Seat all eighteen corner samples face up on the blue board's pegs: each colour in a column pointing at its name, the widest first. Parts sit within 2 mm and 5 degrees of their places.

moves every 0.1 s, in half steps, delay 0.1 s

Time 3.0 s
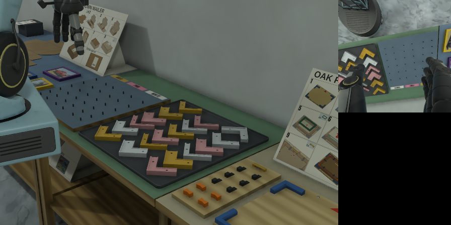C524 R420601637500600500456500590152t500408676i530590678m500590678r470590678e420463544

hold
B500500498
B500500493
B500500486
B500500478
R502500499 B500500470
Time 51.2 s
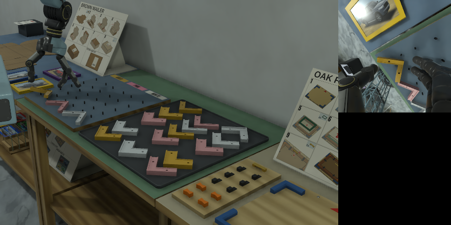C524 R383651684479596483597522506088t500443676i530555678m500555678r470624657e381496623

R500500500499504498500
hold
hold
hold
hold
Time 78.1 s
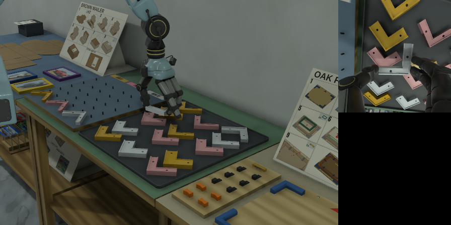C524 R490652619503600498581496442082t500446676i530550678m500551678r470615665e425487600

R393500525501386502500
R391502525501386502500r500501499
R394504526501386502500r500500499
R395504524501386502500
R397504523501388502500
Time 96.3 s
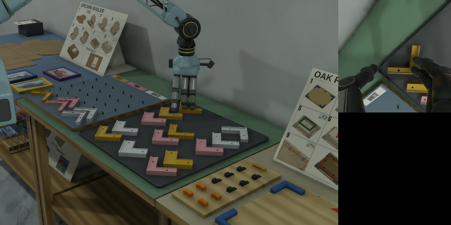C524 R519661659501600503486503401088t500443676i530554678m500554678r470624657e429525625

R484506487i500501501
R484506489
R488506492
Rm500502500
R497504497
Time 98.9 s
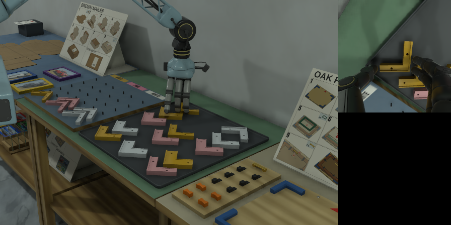C524 R514663652499600497482497402089t500443676i530555678m500555678r470624657e426524626

R499504498
hold
hold
R500502500
hold
hold
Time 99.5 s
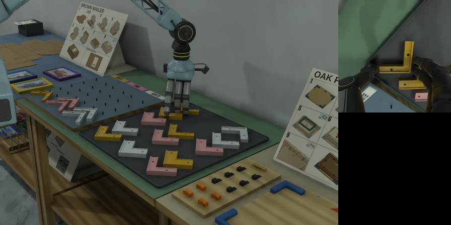C524 R514664652499600497482497402089t500443676i530555678m500555678r470624657e426525626

R500504500t500504500i500497500m500496500
R500508500t500502500i500499500m500498500
Rt500506500i500497500m500496500r500497503
Rt500510500i500493500m500493500r500493506
Rt500512500i500492500m500492500r500493506
Rt500512500i500492500m500493500r500492506
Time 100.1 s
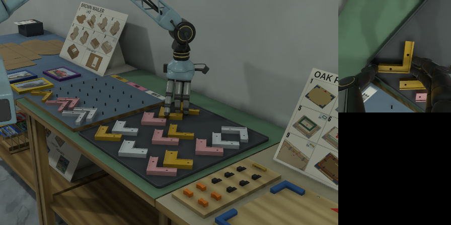C524 R514664653500600498482498402082t500445675i530551678m500550678r470620661e427525626

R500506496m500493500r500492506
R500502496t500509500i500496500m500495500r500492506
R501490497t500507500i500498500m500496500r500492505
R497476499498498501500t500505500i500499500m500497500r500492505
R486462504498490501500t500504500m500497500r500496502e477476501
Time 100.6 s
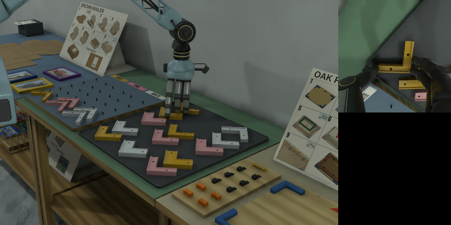C524 R514663652499600498482498402081t500447676i530551678m500551678r470608669e426524626

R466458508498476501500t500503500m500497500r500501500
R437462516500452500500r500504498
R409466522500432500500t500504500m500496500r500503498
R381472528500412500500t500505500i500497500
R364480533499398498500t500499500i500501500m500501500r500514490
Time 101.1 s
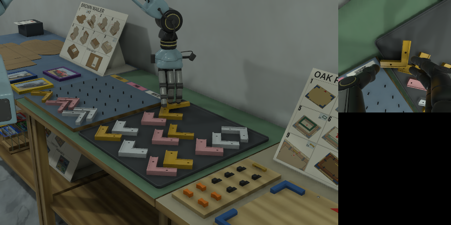C524 R500654656500600498520498402077t500449676i530550678m500548678r470609669e418513624

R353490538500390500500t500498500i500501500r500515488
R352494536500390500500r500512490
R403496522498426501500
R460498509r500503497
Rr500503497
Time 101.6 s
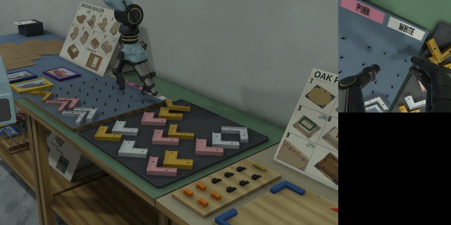C524 R469651664504600499585496447079t500448676i530550678m500550678r470620661e404497619

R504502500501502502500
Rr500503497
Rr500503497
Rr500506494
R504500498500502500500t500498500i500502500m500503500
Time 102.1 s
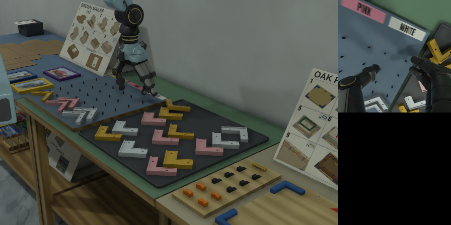C524 R469652664503600499585497447079t500448676i530550678m500550678r470617663e404497619

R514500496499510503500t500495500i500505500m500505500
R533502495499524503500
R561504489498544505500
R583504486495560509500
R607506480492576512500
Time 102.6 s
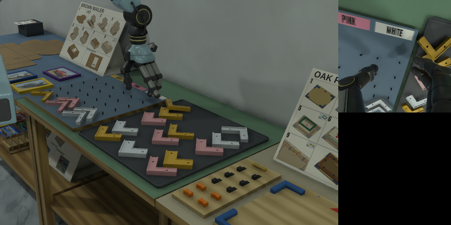C524 R477652662500600497571498430088t500444676i530554678m500554678r470619662e407500620

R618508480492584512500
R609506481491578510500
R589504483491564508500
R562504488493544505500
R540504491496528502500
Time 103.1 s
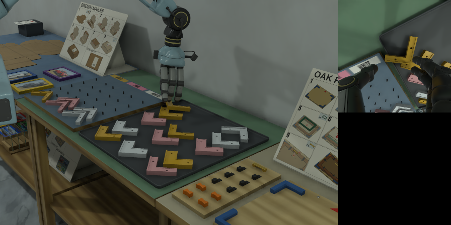C524 R502653658487599493515495401088t500443676i530555678m500555678r470619662e424517624

hold
R504500498500504500500
hold
hold
hold
hold
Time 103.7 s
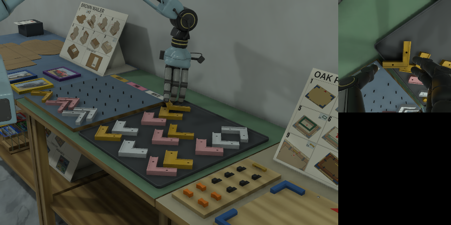C524 R506654657486599493506494400088t500443676i530555678m500555678r470619662e427521624

R499514494499500498500
R500528489498500496500
R498534490
R498526494499498498500
R498518496
R499514498
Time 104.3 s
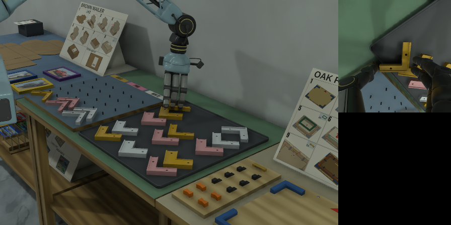C524 R506659655488599492507493400088t500443676i530555678m500555678r470619662e428523625

R498510501
hold
R497510499
R499510498t500498501
hold
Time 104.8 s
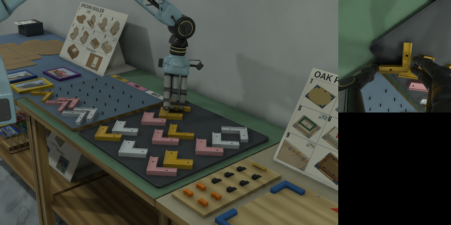C524 R506660655488599494507495400087t500444676i530555678m500555678r470619662e428523624

Rt500497501
hold
Rt500503500i500497500m500497500
R498514501t500502500i500499500m500499500
Rt500505500i500496500m500496500r500504497
Rt500509500i500493500m500493500r500499500
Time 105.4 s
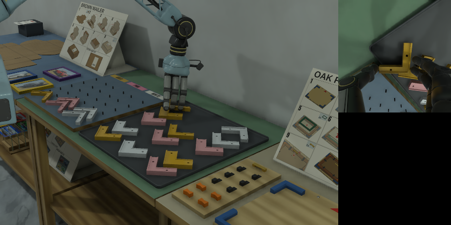C524 R506661655488599495507495400085t500445676i530553678m500553678r470619662e428523624

Rt500511499i500492499m500491499r500495504
Rt500501501i500500499m500499500r500505496
Ri500502500m500501500
R498508494m500502500
R498502496r500503497
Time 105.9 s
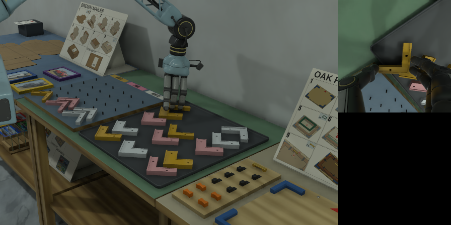C524 R506661656488599495507496400080t500446675i530550678m500550678r470622659e428523624

R498496496
R498488496t500503500
R499480498r500504497
R500474500t500501500e486492504
R500476500r500502498
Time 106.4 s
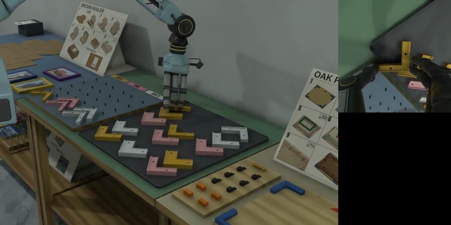C524 R505658655488599493507494400080t500448676i530551678m500551678r470623659e427522624

R500482500
R502488499
hold
hold
hold
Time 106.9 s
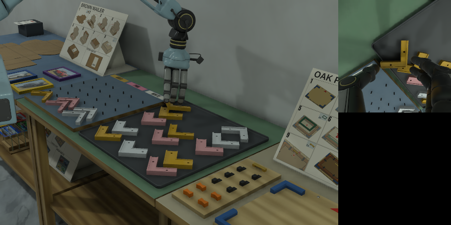C524 R506654655488599492507493400080t500448676i530551678m500551678r470625657e426520624

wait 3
R501498497500492500500t500496500i500503500m500503500
R506498498501480502500t500495500i500504500m500504500
R511498495502462504500i500504500
R517500493505444507500
R522500490508428508500
